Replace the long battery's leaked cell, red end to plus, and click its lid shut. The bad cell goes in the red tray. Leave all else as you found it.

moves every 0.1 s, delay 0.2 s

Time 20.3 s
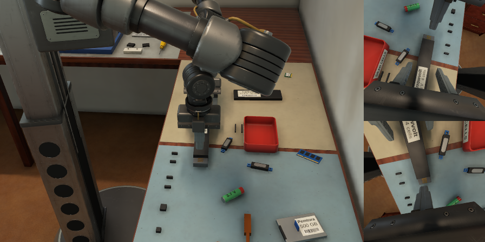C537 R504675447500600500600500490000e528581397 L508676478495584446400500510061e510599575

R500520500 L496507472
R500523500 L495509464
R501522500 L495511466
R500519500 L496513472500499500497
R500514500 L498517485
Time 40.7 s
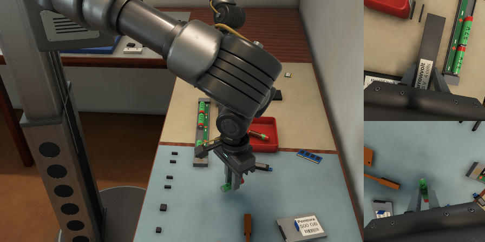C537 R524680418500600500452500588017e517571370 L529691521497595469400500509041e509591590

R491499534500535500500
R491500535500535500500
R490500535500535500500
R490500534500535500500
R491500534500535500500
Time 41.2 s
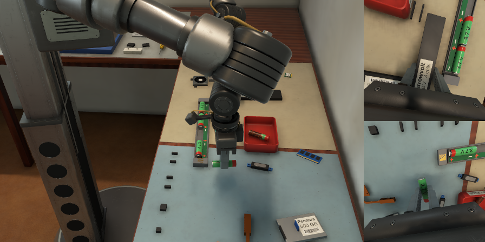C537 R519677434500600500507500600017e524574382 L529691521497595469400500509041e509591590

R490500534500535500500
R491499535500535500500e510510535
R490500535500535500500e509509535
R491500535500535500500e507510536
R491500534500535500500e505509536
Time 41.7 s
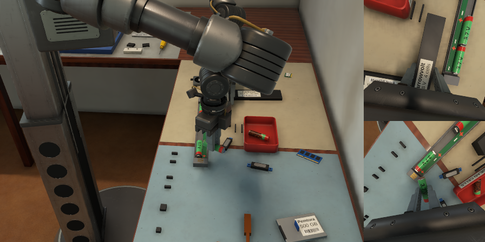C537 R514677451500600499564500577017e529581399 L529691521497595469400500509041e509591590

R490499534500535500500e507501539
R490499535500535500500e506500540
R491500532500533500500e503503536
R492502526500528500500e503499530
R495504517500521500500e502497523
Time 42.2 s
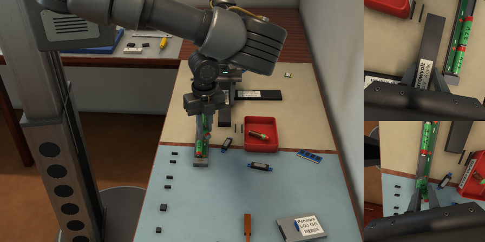C537 R508677469500600499597500524017e532583419 L529691521497595469400500509041e509591590

R498507511501513500500e499501514
R498511506e496508507 L500500500
R499512503
R499511501500500499500
R500507500
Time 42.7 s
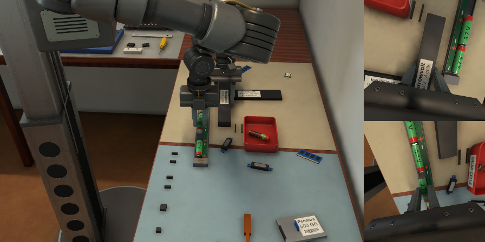C537 R506680478500600500600500492017e531585429 L529691521497595469400500509041e509591590

hold
hold
hold
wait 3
R501505501500501501500
R501510501
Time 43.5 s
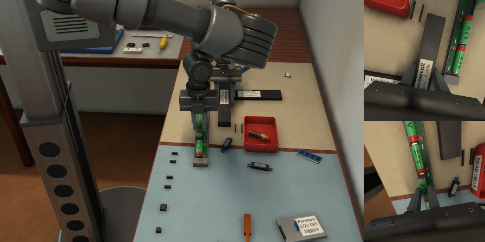C537 R506683478501600500600499492017e530587430 L529691521497595469400500509041e509591590

R500512501
R500511500
R500509500
R500508500
R500509500
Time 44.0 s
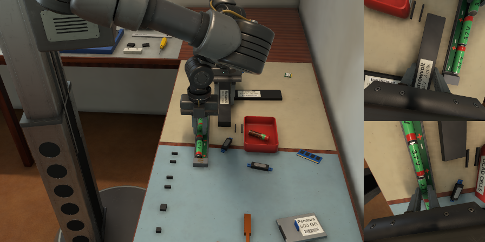C537 R506688479500600500600500491017e529590430 L529691521497595469400500509041e509591590

R500510500
hold
hold
L501500500
hold
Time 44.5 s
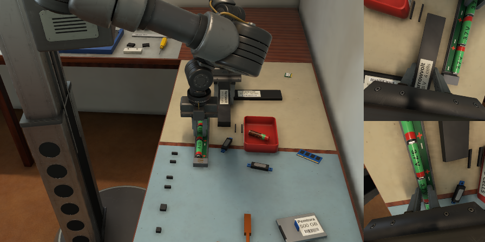C537 R506690479500600500600500491017e528592430 L529691521497595469400500509041e509591590

hold
R500504499
R500501499500500500513
R500500499
hold
hold
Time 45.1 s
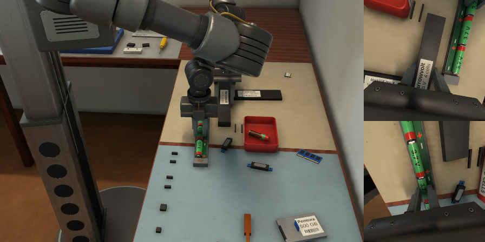C537 R506690479500600500600500491019e528592430 L529691521497595469400500509041e509591590

R500498500 L500498500
R500492500 L500492500
R500483500 L500484498
R500470499 L497478488
R499461493e512472496 L493476476
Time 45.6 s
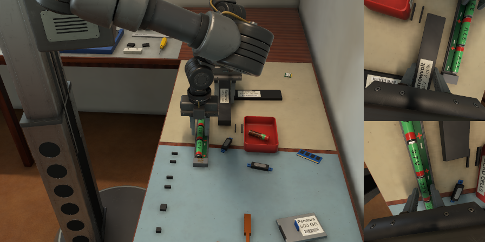C537 R506687479500600500600500491030e529591429 L529688521497595469400500509041e510591590

R498465477 L489483461500500500500
R496476459 L486493452e510503464
R496485448 L485498446e509506457
R496490446 L486499446e506507456
R495494450 L487499452e504507459
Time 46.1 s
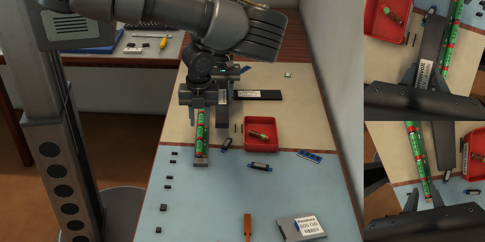C537 R505672467500600500600500491030e533580422 L525680504497595469400500509041e514588582

R496495457 L488498458e502505463
R497496468 L491499469e500504472
R498497479 L494499480e499502482
R499499490 L497500491e500501492
hold
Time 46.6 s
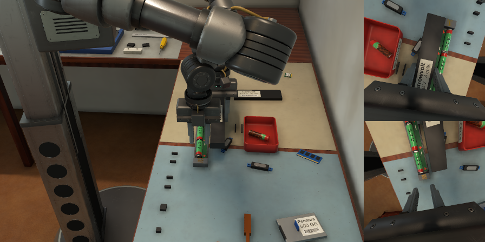C537 R504669445500600500600500491030e530575397 L520680482497595469400500509041e517591561

hold
hold
hold
hold
L500500500
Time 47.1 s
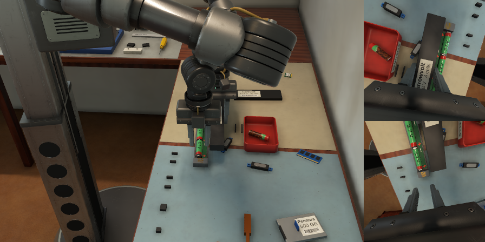C537 R504669444500600500600500491030e529575394 L519680481497595469400500509041e517592559

hold
hold
L493500501
L485501501
L478501502
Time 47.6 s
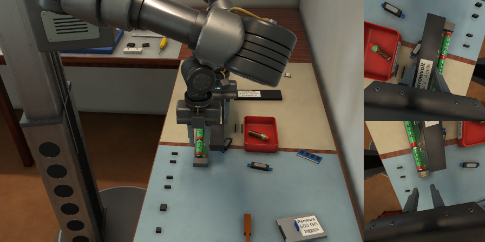C537 R504669444500600500600500491030e529575394 L519680481497595469400500509041e517592559

L475502503
L480505503
L487509502
L494512500
L498513500
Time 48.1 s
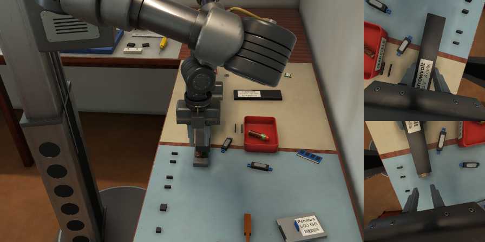C537 R504669444500600500600500491030e529575394 L509682481497595469400500509041e515595561

L500512500
L500510500
L500508500
L500507500
L500505500
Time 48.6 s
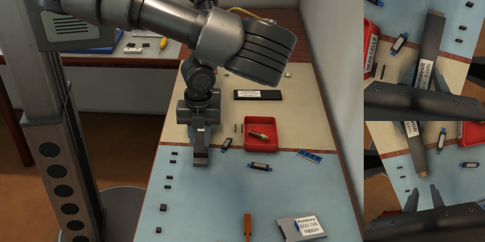C537 R504669444500600500600500491030e529575394 L508688481497595469400500509042e512599561

hold
hold
L500500500500500500504
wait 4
L500502500500500500490
L500505500
L500507500
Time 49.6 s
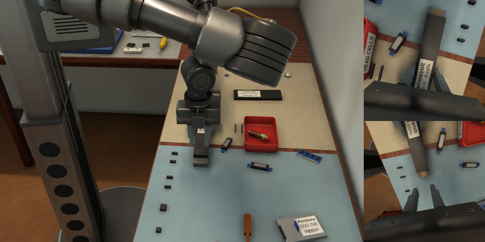C537 R504669444500600500600500491030e529575394 L508689481497595469400500509043e512601561

L500509500
L500510500
L500511500
L500510500e498502498
hold
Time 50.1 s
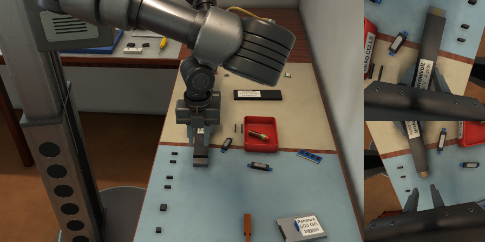C537 R504669444500600500600500491030e529575394 L508690481497595469400500509043e511601561

L500507500
L500504500
L500501500
L500498500
hold
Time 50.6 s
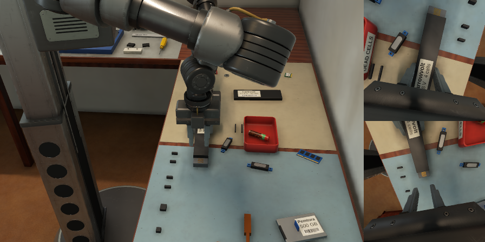C537 R504669444500600500600500491030e529575394 L508690481497595469400500509043e512600560

hold
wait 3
R500500500
L500501500500500500515
hold
hold
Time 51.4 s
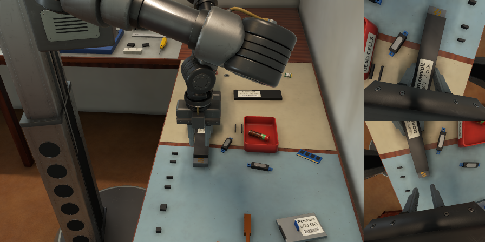C537 R504669444500600500600500491030e529575394 L508689481497595469400500509043e512600560

hold
hold
hold
L499499501
L499492501
L500484501
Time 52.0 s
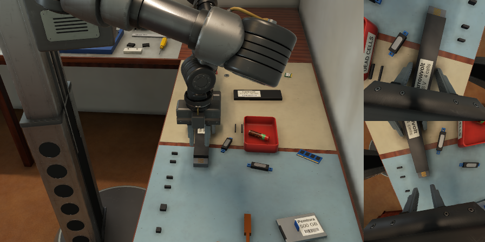C537 R504669444500600500600500491030e529575394 L508690481497595469400500509058e512600560

L501473503
L501465507
L502465516
L503472523e509479522
L502481521e506483520
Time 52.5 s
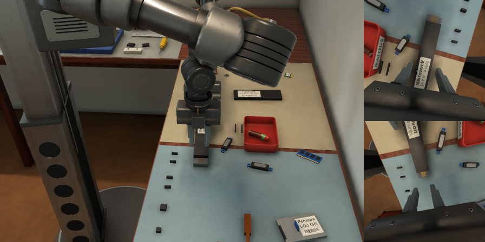C537 R504669444500600500600500491030e529575394 L508679483497595469400500509058e515595563

L501488515
L501494507
hold
hold
L500500500
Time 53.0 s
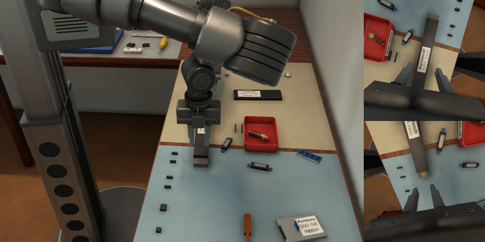C537 R504669444500600500600500491030e529575394 L509670491497595469400500509058e517587572

hold
hold
hold
hold
hold
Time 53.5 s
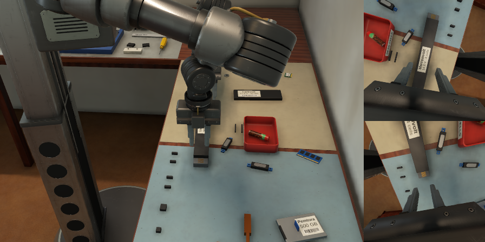C537 R504669444500600500600500491030e529575394 L509670491497595469400500509058e517587572

hold
hold
hold
hold
hold
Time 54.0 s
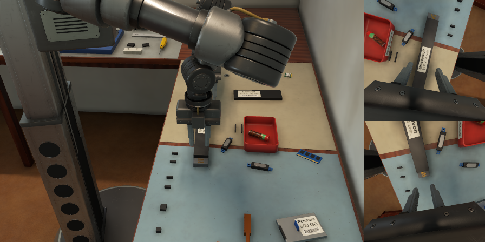C537 R504669444500600500600500491030e529575394 L509670491497595469400500509058e517587572

done
